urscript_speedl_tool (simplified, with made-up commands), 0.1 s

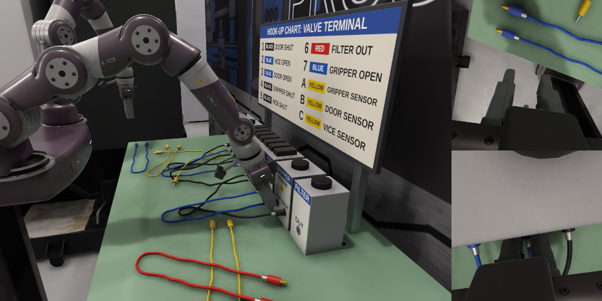R 111 399 678, 37 93 8, 22 0 -98, 15. L -409 284 1203, 0 100 1, 41 1 -91, 30. Base. Camera 448, 0 35 94, 100 1 0

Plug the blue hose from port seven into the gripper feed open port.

right: speedl(in_tool([-0.034, 0.000, -0.009, 0.00, 0.00, 0.00]), a=5)
right: rq_move(254)
left: speedl(in_tool([0.009, 0.002, 0.002, 0.00, 0.00, 0.00]), a=5)
left: rq_move(174)
set_base([0.000, 0.000, 0.00])
